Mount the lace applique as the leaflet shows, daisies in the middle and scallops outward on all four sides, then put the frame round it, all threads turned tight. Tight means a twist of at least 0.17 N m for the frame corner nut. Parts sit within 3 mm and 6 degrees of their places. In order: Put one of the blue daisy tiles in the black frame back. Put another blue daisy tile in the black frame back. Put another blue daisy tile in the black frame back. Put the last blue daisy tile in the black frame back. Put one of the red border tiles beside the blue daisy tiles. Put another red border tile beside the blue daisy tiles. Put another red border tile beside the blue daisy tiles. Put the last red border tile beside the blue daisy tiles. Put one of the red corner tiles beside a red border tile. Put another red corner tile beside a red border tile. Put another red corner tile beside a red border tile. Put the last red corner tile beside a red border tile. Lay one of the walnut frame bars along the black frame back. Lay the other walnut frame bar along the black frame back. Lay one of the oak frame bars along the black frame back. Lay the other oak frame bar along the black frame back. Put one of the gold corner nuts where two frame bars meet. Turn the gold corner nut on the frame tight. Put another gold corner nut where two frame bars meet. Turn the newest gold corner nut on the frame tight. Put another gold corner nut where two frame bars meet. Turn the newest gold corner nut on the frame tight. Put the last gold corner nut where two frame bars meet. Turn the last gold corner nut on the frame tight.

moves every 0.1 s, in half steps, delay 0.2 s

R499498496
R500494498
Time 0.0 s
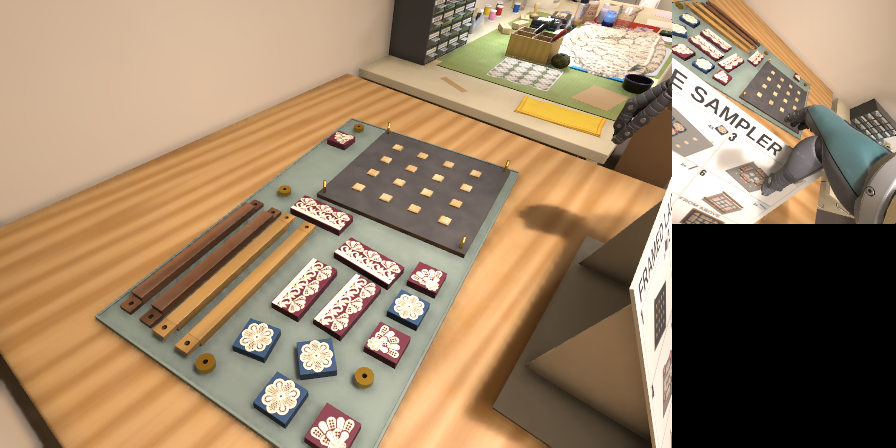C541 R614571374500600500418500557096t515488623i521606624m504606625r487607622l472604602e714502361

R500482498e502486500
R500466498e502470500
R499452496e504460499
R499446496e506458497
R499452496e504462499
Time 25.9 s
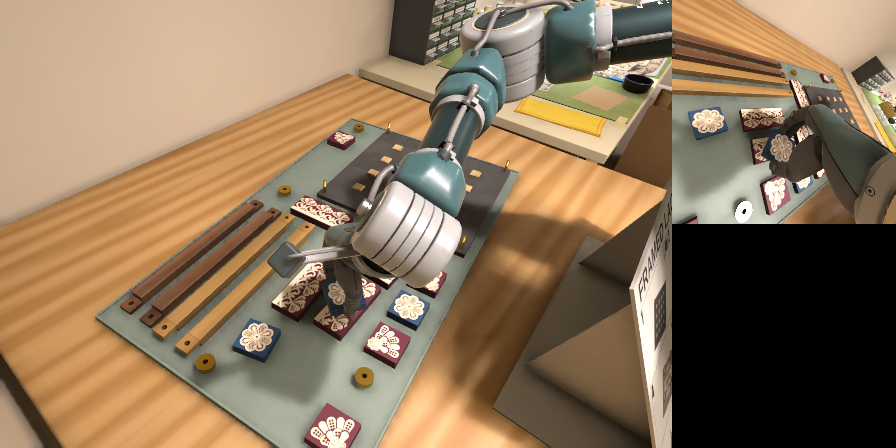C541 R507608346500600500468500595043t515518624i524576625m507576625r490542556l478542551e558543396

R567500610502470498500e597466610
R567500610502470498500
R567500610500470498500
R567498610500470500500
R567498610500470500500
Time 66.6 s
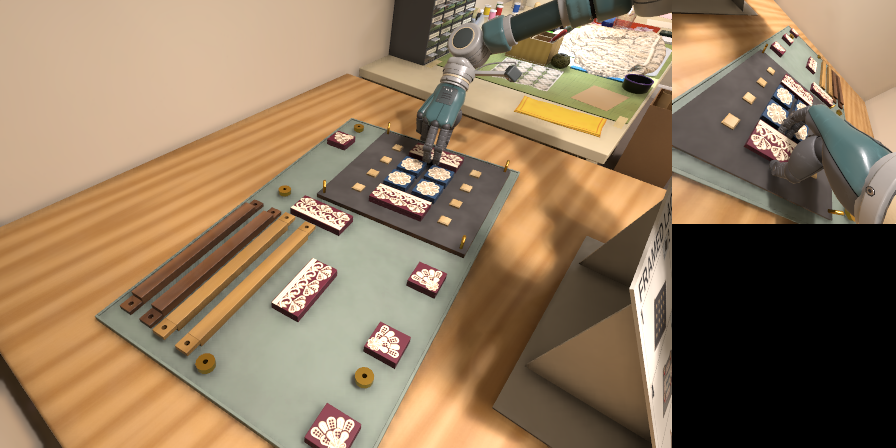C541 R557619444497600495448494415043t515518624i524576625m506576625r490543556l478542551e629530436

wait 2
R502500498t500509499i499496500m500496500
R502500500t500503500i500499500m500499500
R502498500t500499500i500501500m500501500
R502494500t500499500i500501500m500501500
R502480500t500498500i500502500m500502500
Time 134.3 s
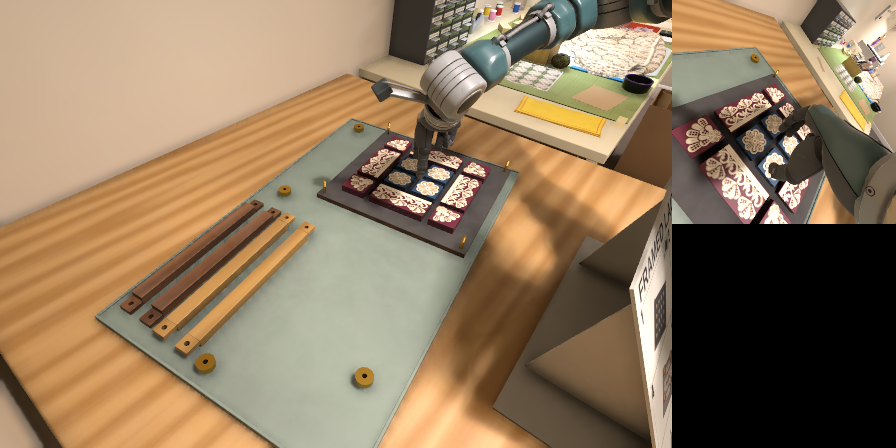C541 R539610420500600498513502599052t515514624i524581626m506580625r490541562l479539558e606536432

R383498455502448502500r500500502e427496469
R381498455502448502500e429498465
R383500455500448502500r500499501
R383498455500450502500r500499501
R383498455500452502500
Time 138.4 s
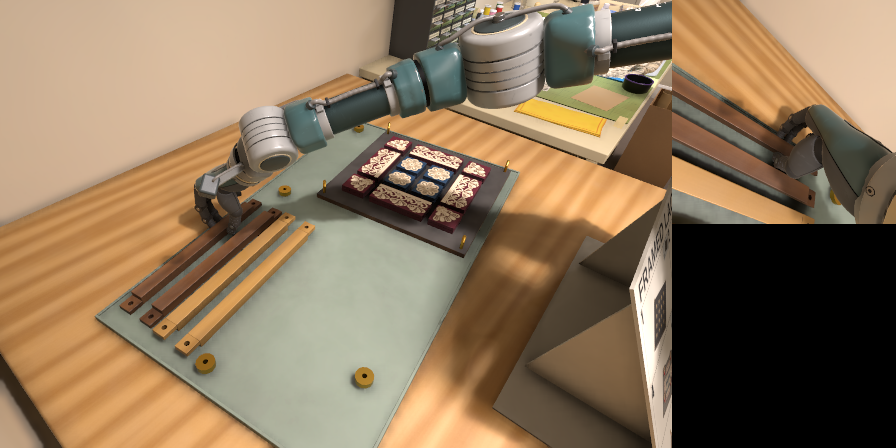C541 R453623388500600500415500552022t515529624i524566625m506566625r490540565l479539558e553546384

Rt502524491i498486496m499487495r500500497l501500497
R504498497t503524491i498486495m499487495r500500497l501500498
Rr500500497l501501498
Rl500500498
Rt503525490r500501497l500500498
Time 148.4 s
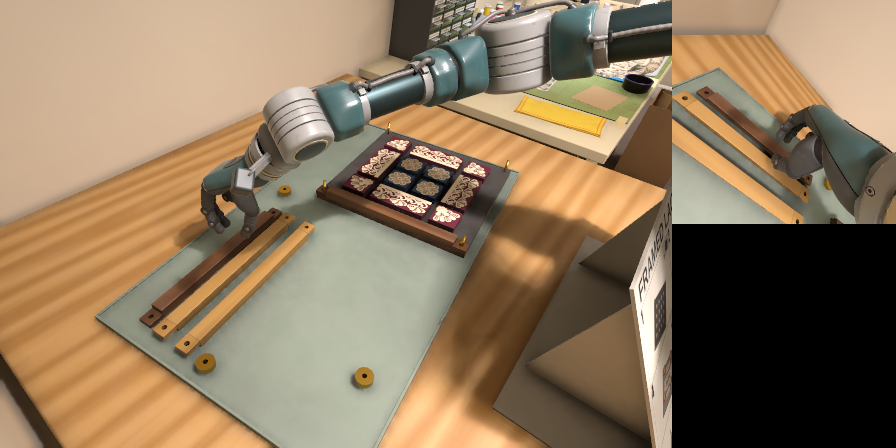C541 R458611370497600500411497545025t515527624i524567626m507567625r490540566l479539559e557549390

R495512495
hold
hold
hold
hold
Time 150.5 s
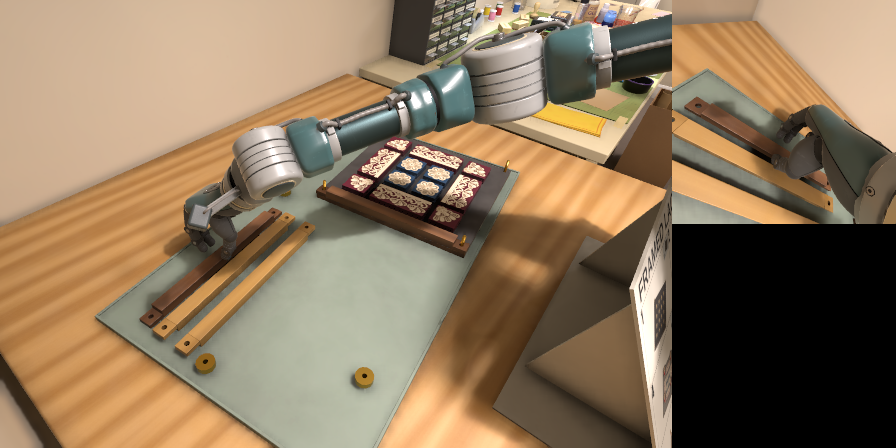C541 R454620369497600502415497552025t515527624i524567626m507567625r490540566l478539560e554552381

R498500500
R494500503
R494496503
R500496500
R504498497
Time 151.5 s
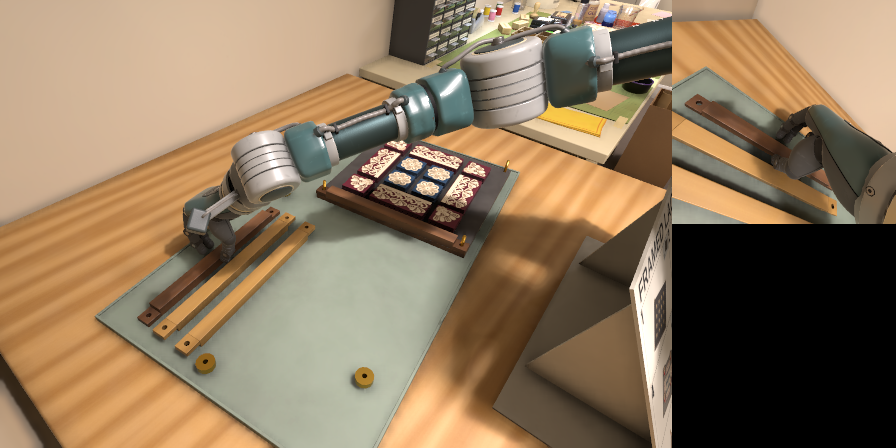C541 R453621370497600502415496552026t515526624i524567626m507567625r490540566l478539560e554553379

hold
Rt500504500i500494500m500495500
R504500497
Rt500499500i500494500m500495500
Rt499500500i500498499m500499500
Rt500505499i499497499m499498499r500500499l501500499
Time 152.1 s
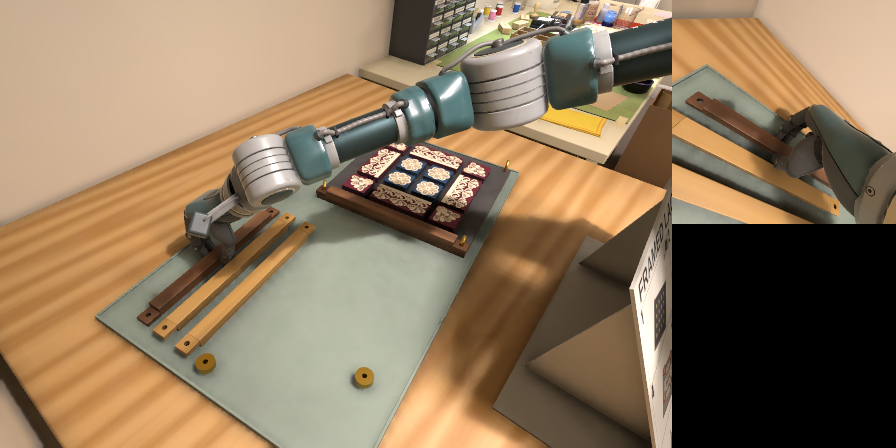C541 R453622370497600502415496552020t515528624i524563626m507564626r490540566l478539560e554553379

Rt501511497i499496498m499497498r500500497l501500497
Rt501513497i499494498m500496498
R502498498t501511497r500500497l501500497
Rm500495498r500500497
Rr500500497l500500498
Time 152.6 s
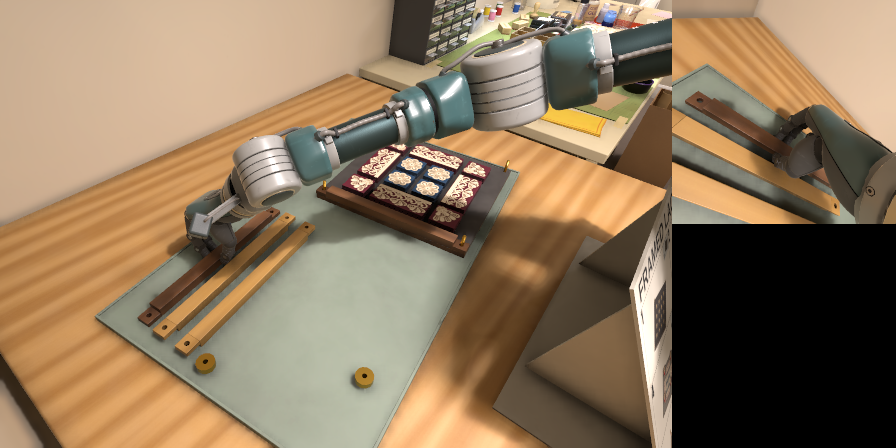C541 R453622370497600502415496552018t515529624i523562625m506562625r490540564l479539557e554553379

Rr500500497l500500498
R504496497
R504484497r500501497l500501498
R502466498
R504444499500498500500
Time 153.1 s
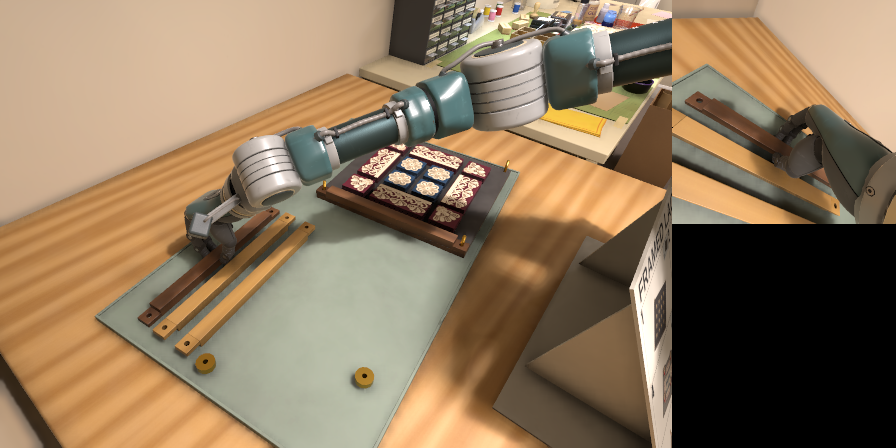C541 R454622370497600502415496552018t515529624i524562625m506562625r490540560l479540554e554553380

R513426506500494500500r500501498l500501498e506468548
R538432527500488500500
R572460553500480500500
R594486570500472498500r499502499l500501500
R603496575500466498500
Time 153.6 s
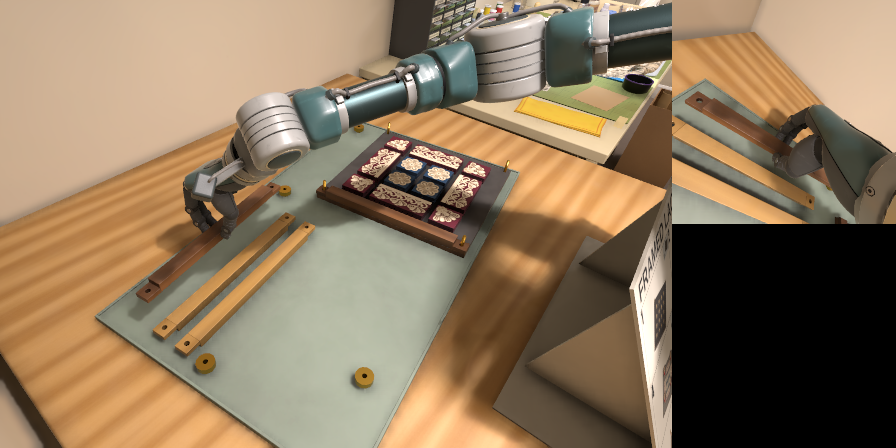C541 R459607374496600502412496547018t515529624i524562625m506562625r490541556l478541551e561548398

R603498575498460500500e608484603
R603500575498458500500e609474590
R601500575500456500500
R601502575500452498500
R601500575500452498500
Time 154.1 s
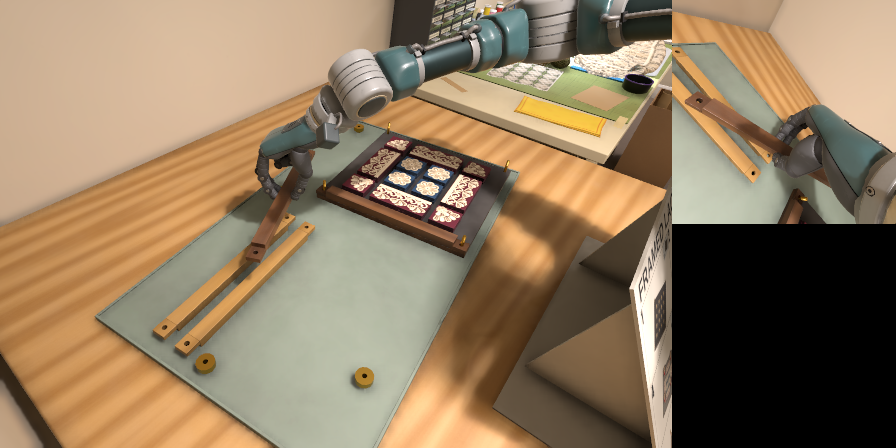C541 R483606392496600501402496519018t515529624i524562625m506562625r490543556l478542551e584545421

R599498574498452500500
R596498572498452500500
R597498574500452500500
R597498574500454500500
R599500574500454500500
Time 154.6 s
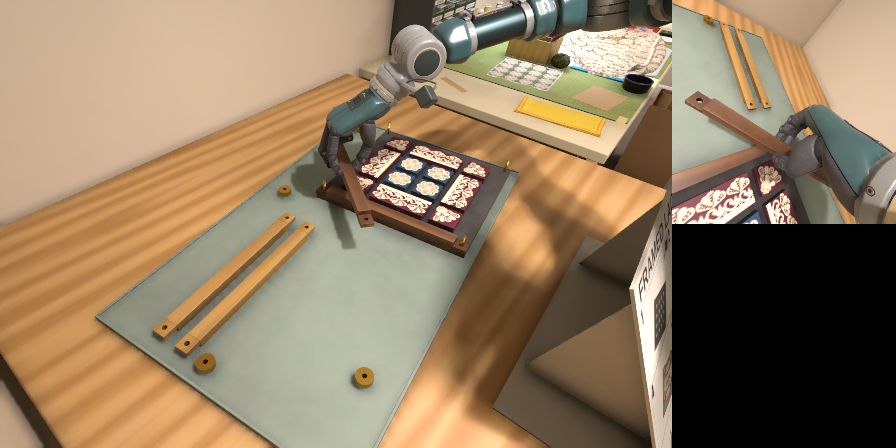C541 R512606414497600499404497471018t515529624i524562625m506562625r490543556l478542551e616535434

R601500575500452500500
R601498575498454500500
R601498575498458500500
R599500574500462500500e528486500
R594500570500466500500
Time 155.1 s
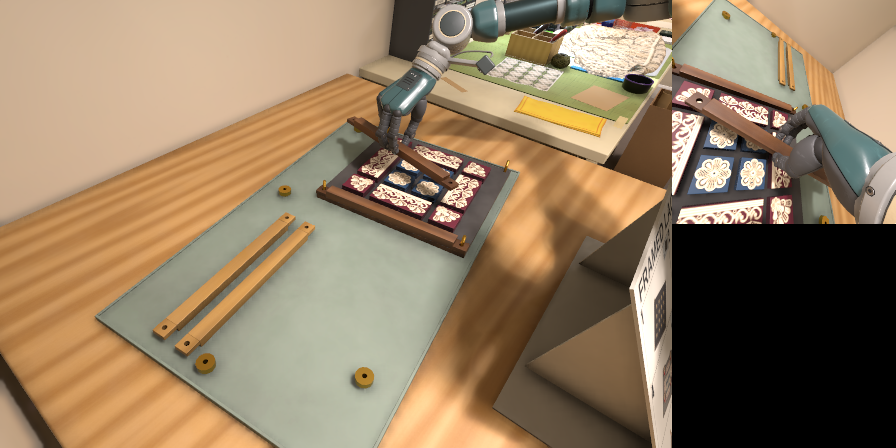C541 R538606435497600498425496434018t515529624i524562625m506562625r490543556l478542551e631533435

R585498563500472500500
R571504551500478498500
R551512538502484498500
R533516522502490500500
R517512510
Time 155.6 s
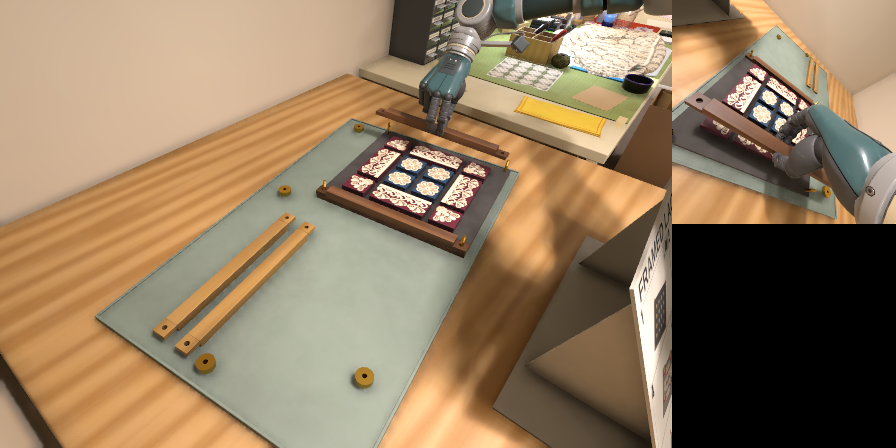C541 R560607452498600497445496417018t515529624i524562625m506562625r490543556l478542551e635531435

R511506505500498498500
hold
hold
hold
hold
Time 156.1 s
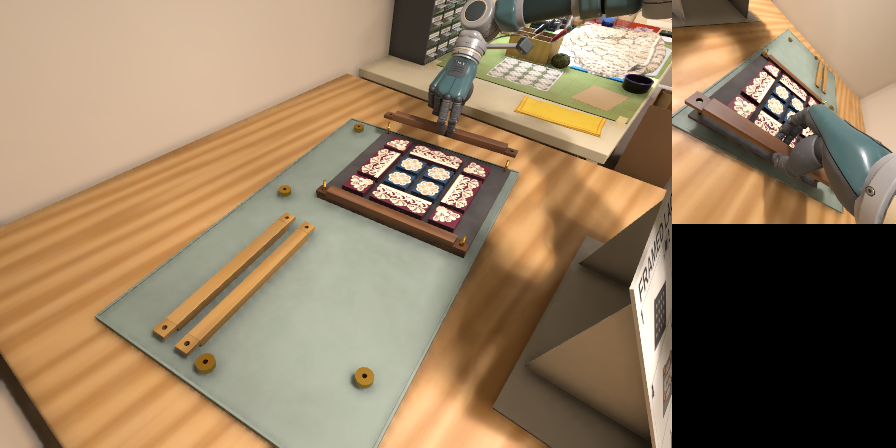C541 R563610455498600497448496415018t515529624i524562625m506562625r490543556l478542551e634532435

hold
R499496496
hold
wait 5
R501506496498500502500
R503512494
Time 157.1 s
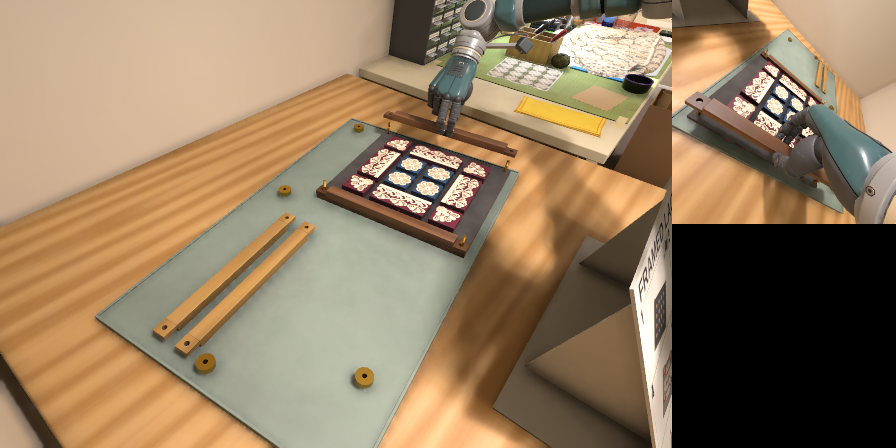C541 R563609455498600497448496415018t515529624i524562625m506562625r490543556l478542551e634532435

R503510496498500500500
R501504496
hold
hold
hold
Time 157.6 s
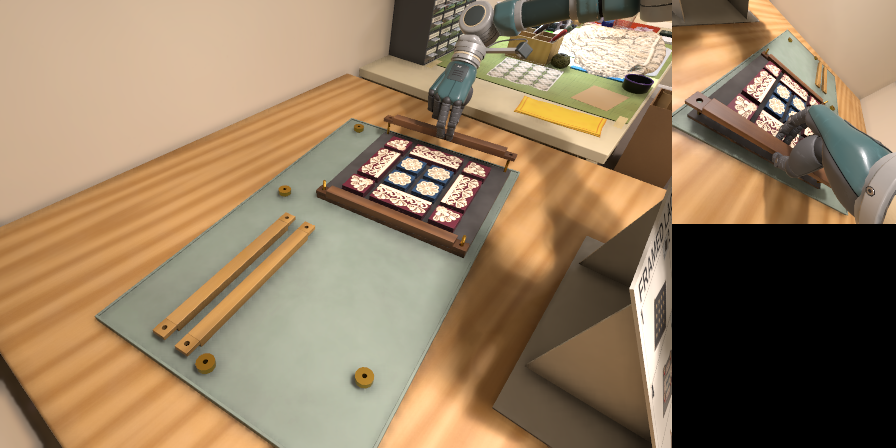C541 R563612454498600495448495415018t515529624i524562625m506562625r490543556l478542551e634533435

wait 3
R500502498
R500504498
R501506496
R502506498
R502510498
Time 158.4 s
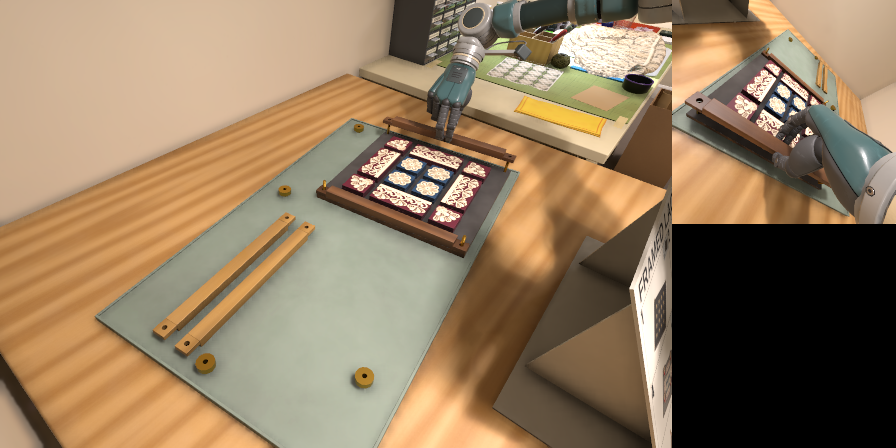C541 R563613454498600495448495415018t515529624i524562625m506562625r490543556l478542551e633534435

R502512498
R502514498
R502514498
R502514498
R502512498
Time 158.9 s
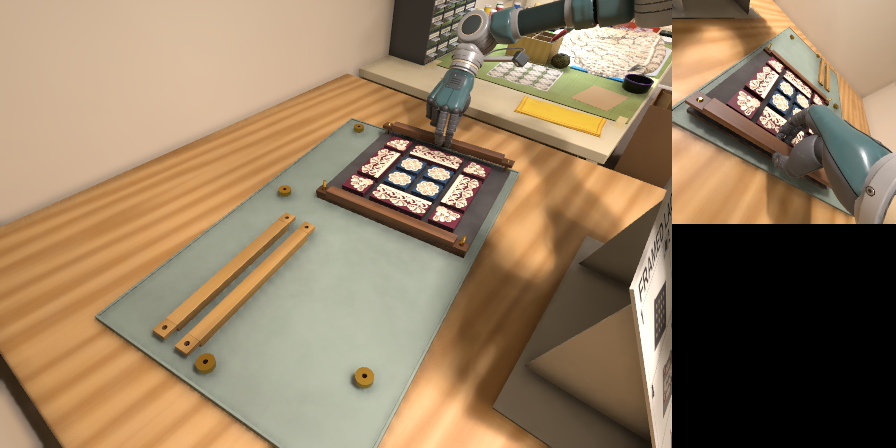C541 R563616454498600495448495415018t515529624i524562625m506562625r490543556l478542551e632535435

R502508498
R502504498
hold
R502500498
hold
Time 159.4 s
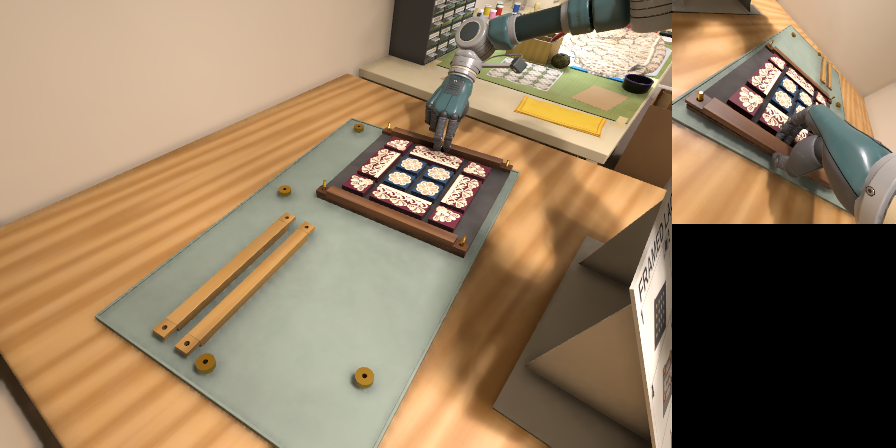C541 R563619454498600495448494415017t515530624i524562625m506562625r490543556l478542551e631537434

hold
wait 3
Rt500505499i500497500m500498500
R502498500t500499500i500499500m500499500
R504498501i500501500m500501500
R504498501t500498500i500501499m500501499
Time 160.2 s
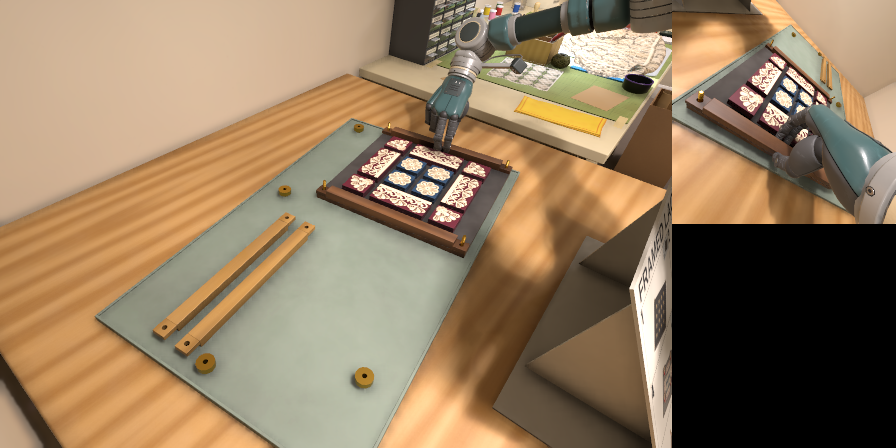C541 R563619455498600495448494415019t515529624i524563626m507563626r490543556l478542551e631537434

R504498501t500498500i500502499m500502499
R504494499t500499500
R502480498500502500500i499500500
R497464494i499499500
R483456482502508500500
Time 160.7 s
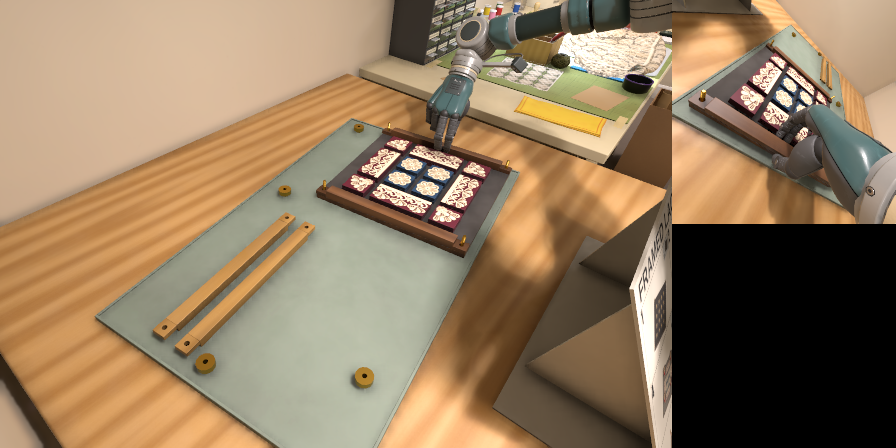C541 R564618455498600495447494415024t515527624i524566625m507566625r490543556l478542551e632536435

R463458463502514500500i500501500m500501500r500499502l500500503
R440472441500520500500r500498506l501498505e502484502
R420488426500526500500t500499500r500499504l501497506
R412498417502534500500r501497504l500499503
R412500415502538498500r500498504l500500502
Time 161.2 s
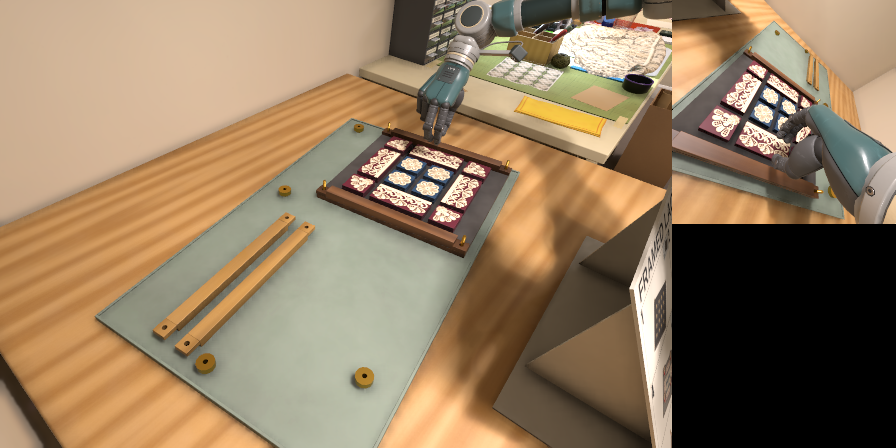C541 R552610444498600496435496424025t515527624i523567625m507567625r490541561l478540556e634532435

R412498415502540500500r500499503l500500502
R410498415502542500500r500500502
R412498417500544500500r500501501e452506500
R417498420500544498500r500501501l501500501
R421498424502542498500r500501501
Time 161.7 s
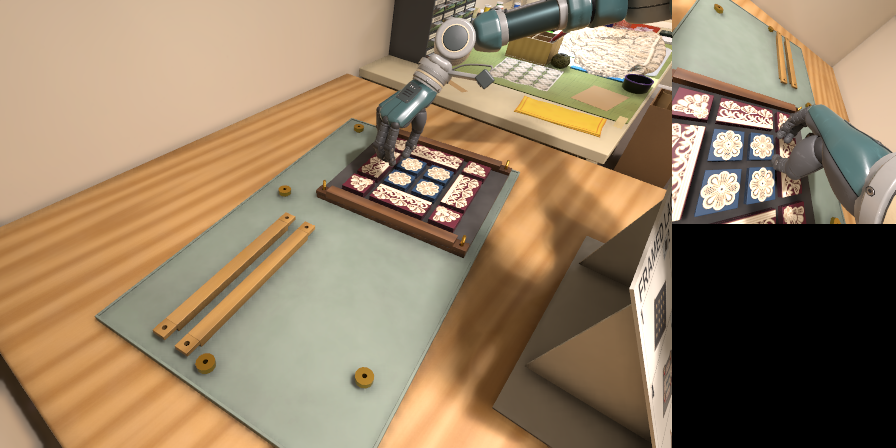C541 R528610422498600499412498453025t515526624i523567625m507567625r490539565l478540559e625534435

R422498426502542498500l501499501e434528487
R419498424500544498500r500500501e429540479
R417500420500548498500
R412500417502548498500
R410500417502548498500
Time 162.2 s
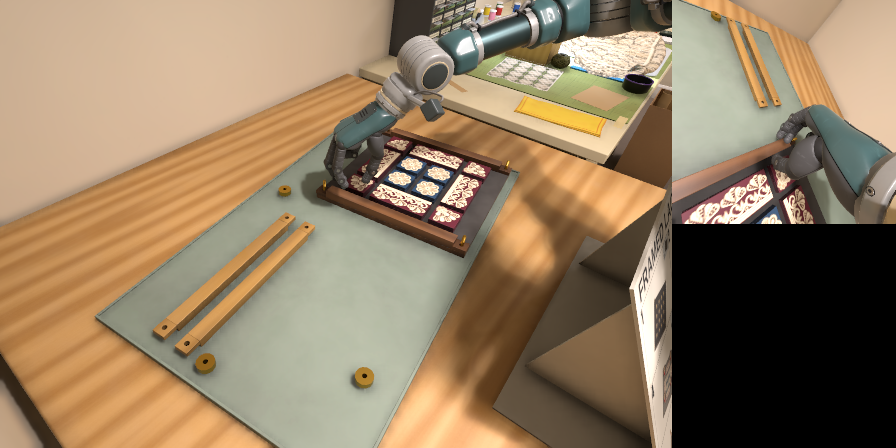C541 R508610404500600499401500486025t515526624i523567625m507567625r490540566l479539560e610539433

R410500417502546498500
R410498417502544500500
R411498419502542500500e392520415
R413498419500538498500e395510407
R419500424500532498500
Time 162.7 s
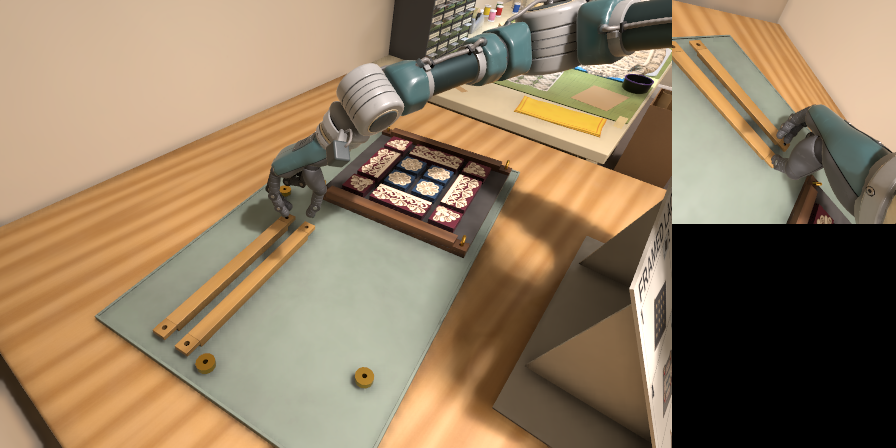C541 R484610382502600499404502527025t515526624i523567625m507567625r490540566l479539560e583550417

R431504433500524500500
R447510449500518500500
R465522466502514500500
R481524480502510500500
R492518489
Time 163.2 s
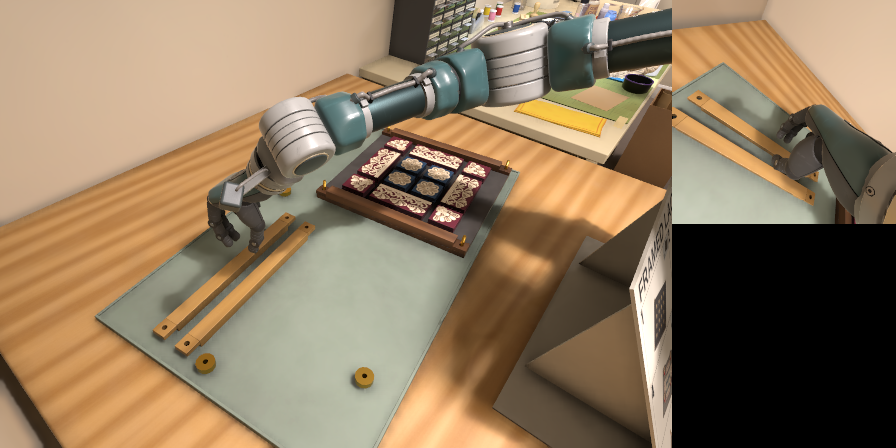C541 R465612365503600498413504550025t515526624i523567625m507567625r490540566l479539560e560552393

R497508494
hold
hold
R502498498
hold
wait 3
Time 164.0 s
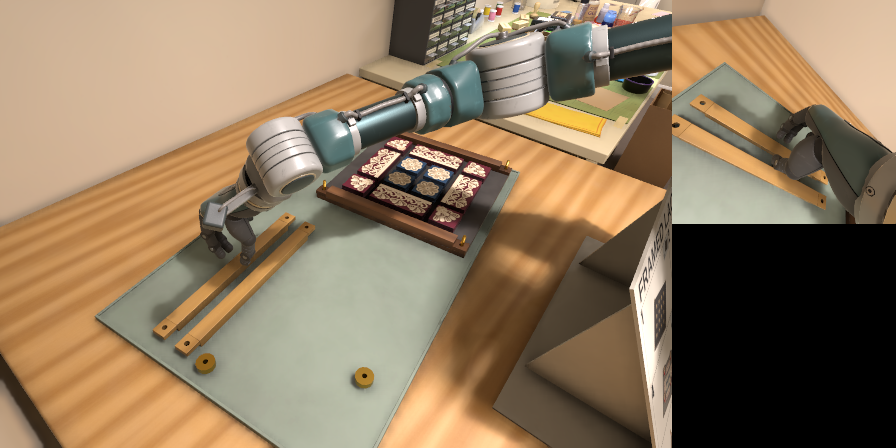C541 R463615363503600499415503552025t515526624i523567625m507567625r490540566l479539560e557553387

hold
R496506501
R492512501
R494516501
R500516498
R502518498
R502518498
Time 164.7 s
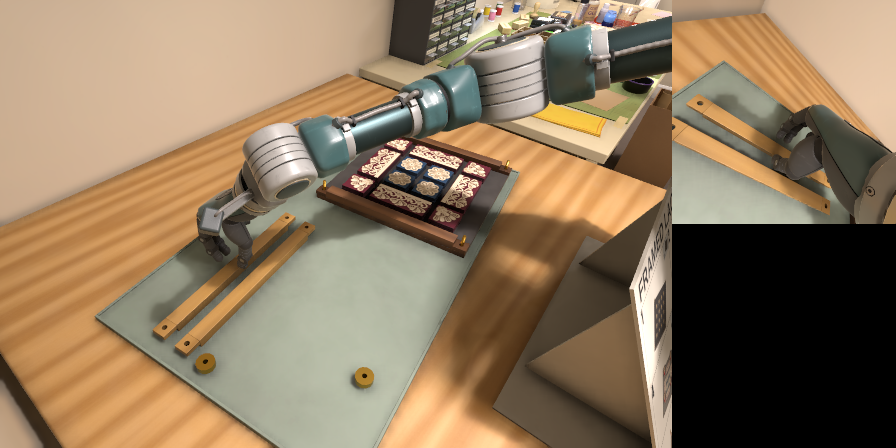C541 R461618363503600499415504552025t515526624i523567625m507567625r490540566l479539560e557554385

R502514498
R502510498
hold
hold
hold
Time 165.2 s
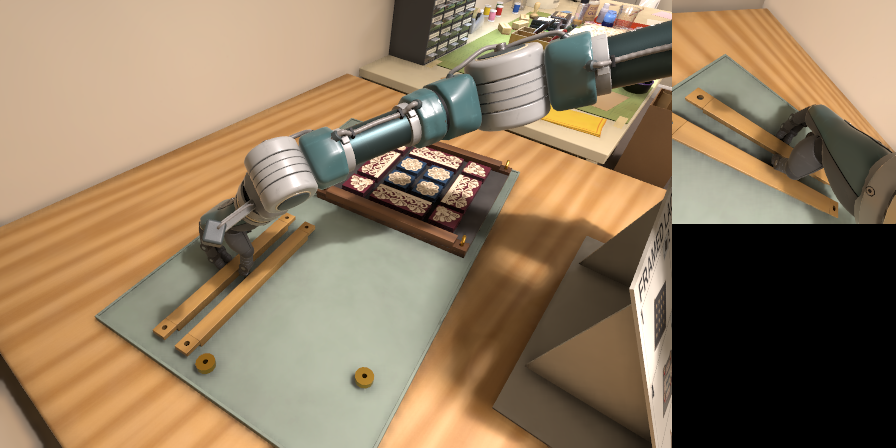C541 R461622363503600499415503553025t515526624i523567625m507567625r490540566l479539560e557555383

Rt500504501i500495500m500496501
hold
Rt500504500i500495500m500495500
Rt500501500i501500500m500494500
Rt500505499i500498499m500498499
Rt501510498i499496499m499498499r500500498l500500498
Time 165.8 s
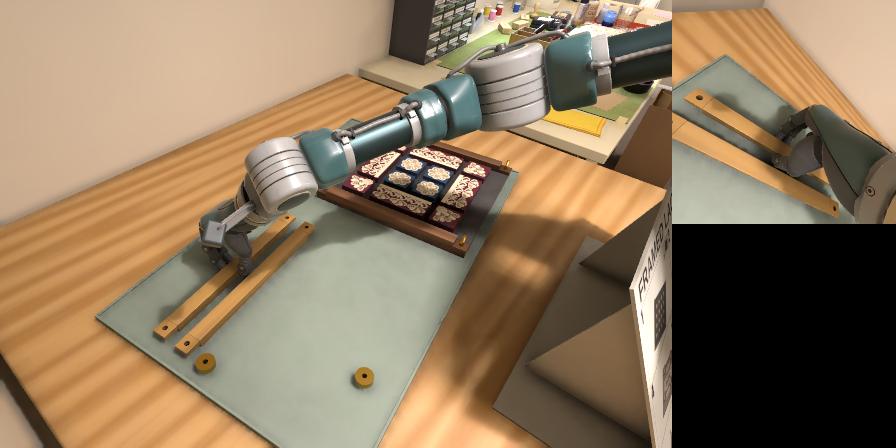C541 R461622363503600499415503552020t515528625i524563626m507562626r490540566l479539560e557555383

Rt501514496i499495498m499496497r500500497l500500497
Ri499494498m499494497r500500497l501500497
Rr500500497l501501497
Rr500500497
Rr500500497l500500498
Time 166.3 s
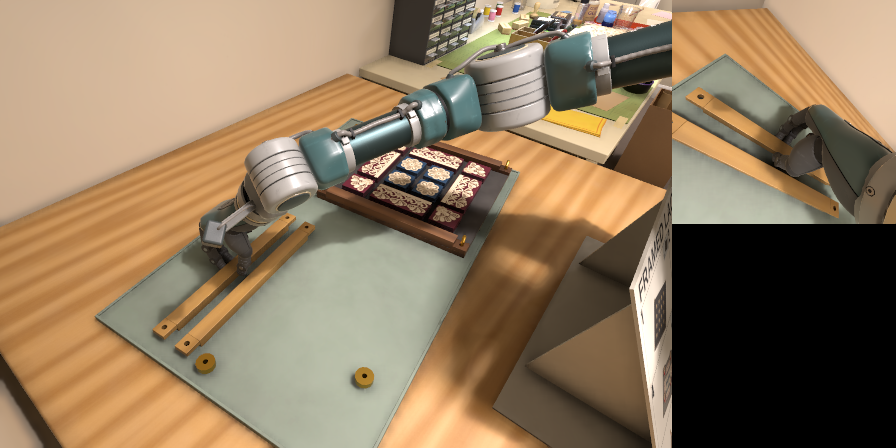C541 R461622363503600499415503552017t515530624i524563625m506563625r490540563l479539556e557555383

Rr500500497l500500498
R502486498
R502466498r500501497l500501498e495482511
R504444503
R510426511
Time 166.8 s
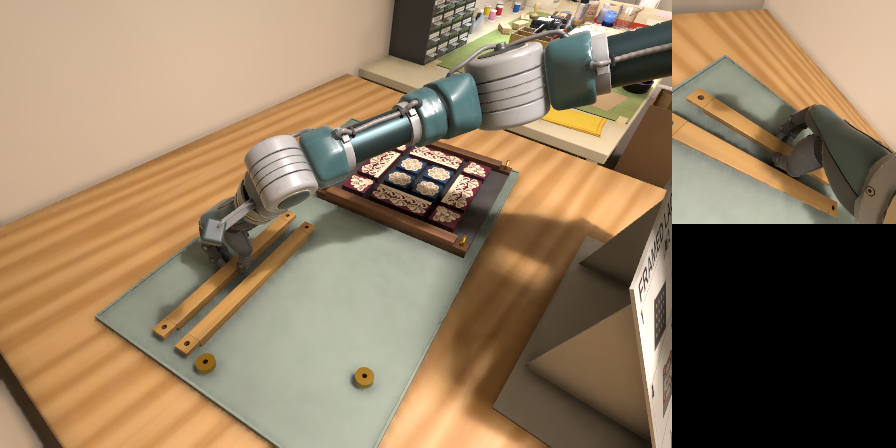C541 R461619363503600498415503552017t515530624i524563625m506563625r490540558l479540553e557554385

R527434533r499501499l500501499
R549460568
R567486594e564494590
R572496601r500502499l500501499e574494589
R572498599498500500500e577494581
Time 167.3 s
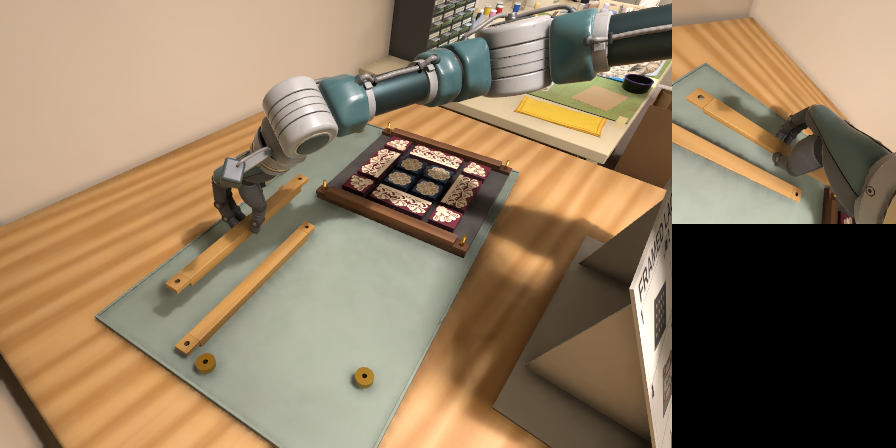C541 R471606377503600499415503553017t515530624i524563625m506563625r490541557l478541552e566550402

R571500597e580492572
R572498599e579488564
R572498601e582486558
R572500601e582484552
R572500599e578480544
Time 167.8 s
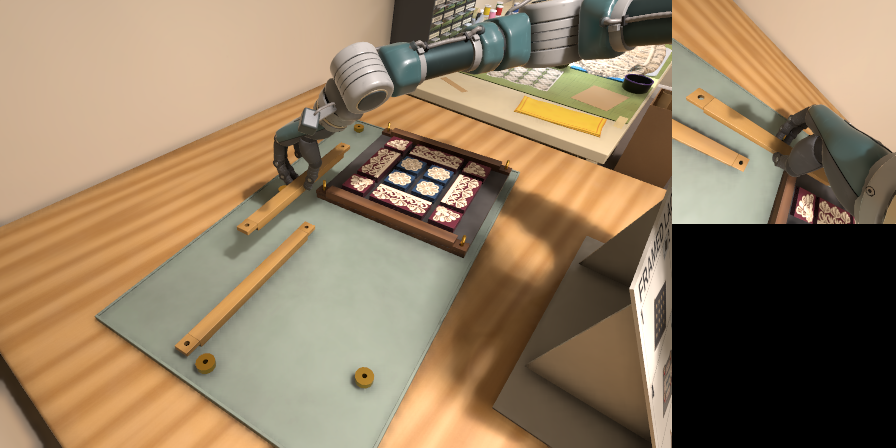C541 R488606402503600498415503553017t515530624i524563625m506563625r490543556l478542551e583548419

R570498600
R569496598
R567500592
R559502581
R547510564
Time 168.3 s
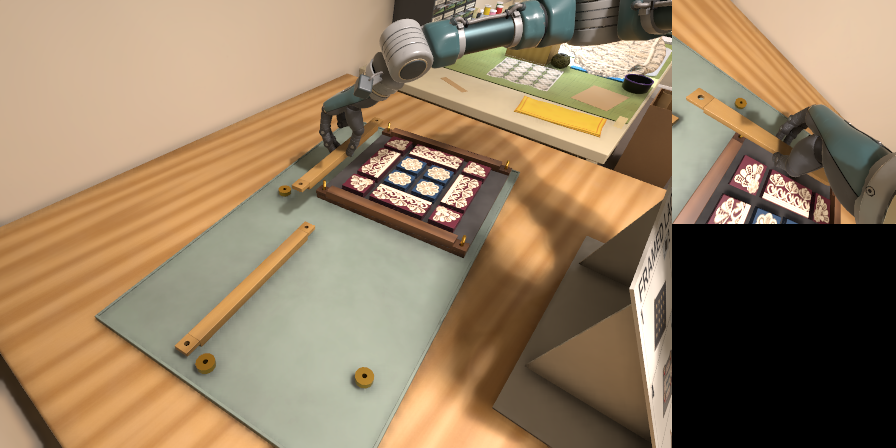C541 R508607432503600498415504552017t515530624i524563625m506563625r490543556l478542551e609541432

R530520542
R517524522
R509516509
R504504503t500512497
R504500499
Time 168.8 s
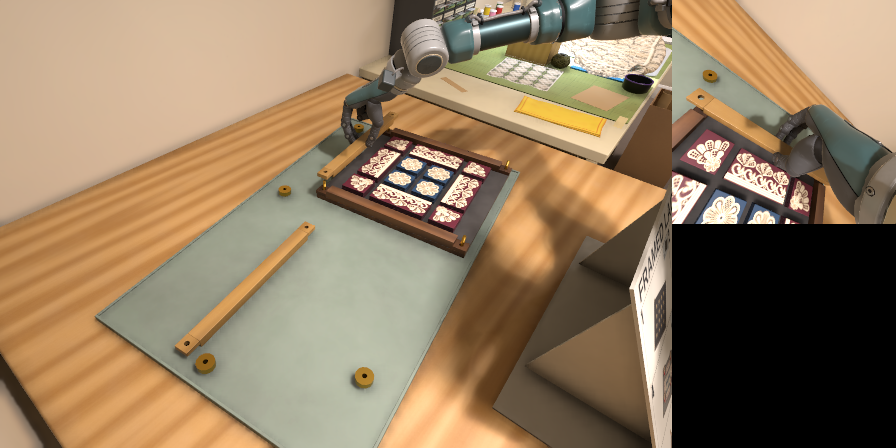C541 R515611443503600498415504552017t515530624i524563625m506563625r490543556l478542551e616541433

hold
hold
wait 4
R496504499498500498500
R492508499496502497500
R494508499497502496500
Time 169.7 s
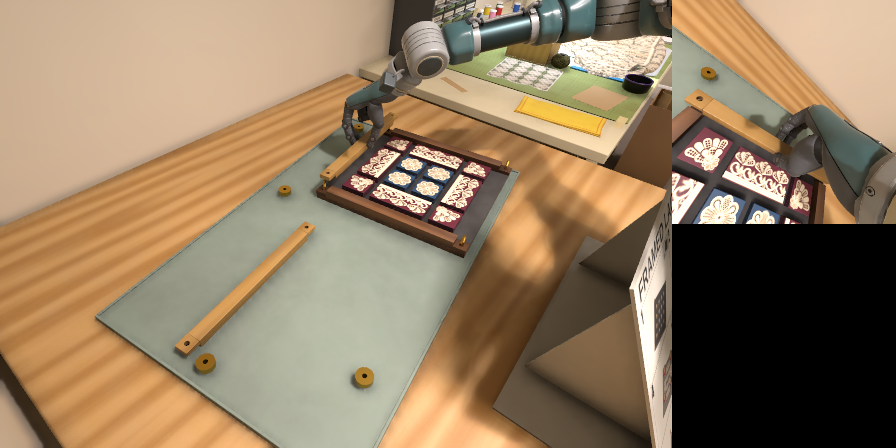C541 R516612443503600498415504552017t514530624i524563625m506563625r490543556l478542551e615541433

R498504498
hold
hold
hold
hold
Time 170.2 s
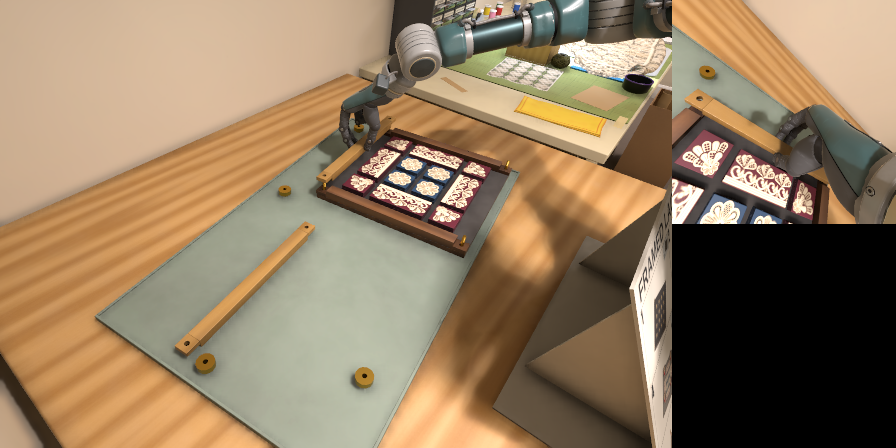C541 R514614443505600496416507553017t514530624i524563625m506563625r490543556l478542551e614542432

hold
R502500498e494496501
R502504498
R502504498
R501506496
R500510498
R498512498
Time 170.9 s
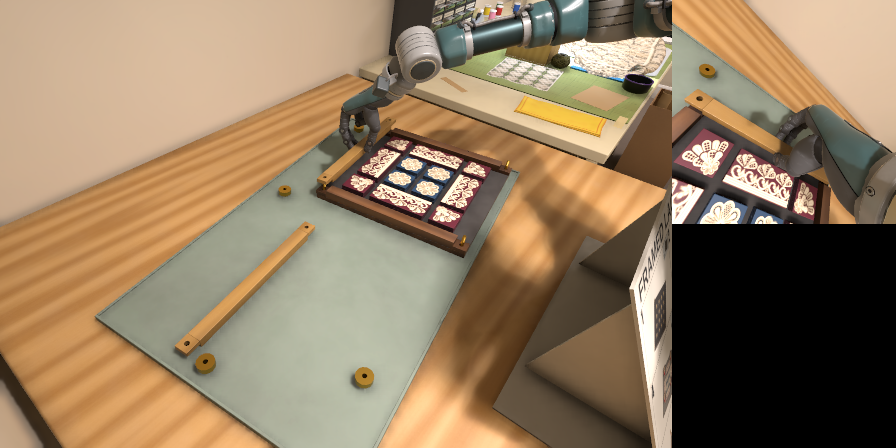C541 R514615443505600496416507553017t514530624i524563625m506563625r490543556l478542551e613542432

R500512498
R500510498
R500508498
R502506498m500495499
R502502498500500502500
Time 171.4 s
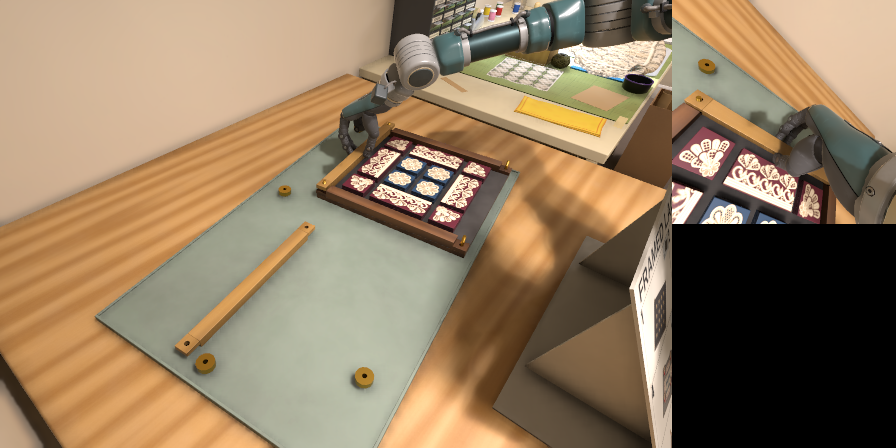C541 R514618443505600496416507553017t514530625i523562625m506562625r490543556l478542551e612543432

hold
hold
hold
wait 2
R499496496498500502500
R497492496494500503500
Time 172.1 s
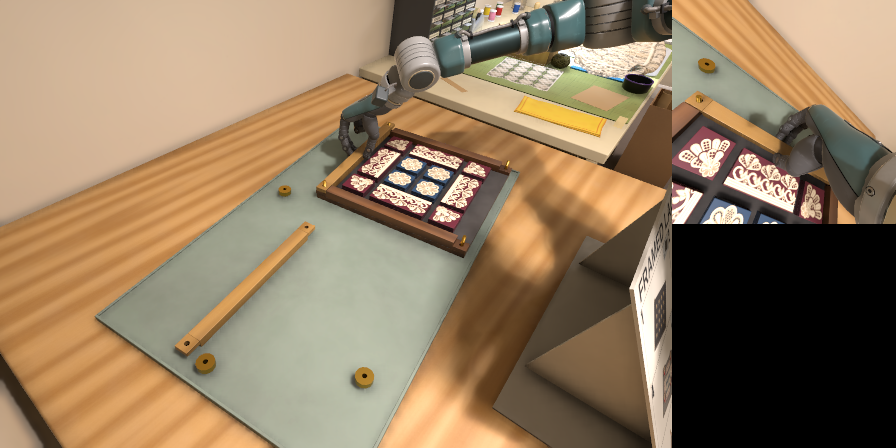C541 R514619443504600496415506553017t514530625i523562625m506562625r490543556l478542551e612543432

R497494496
R499498496
R502500500
R504500503
R505500505
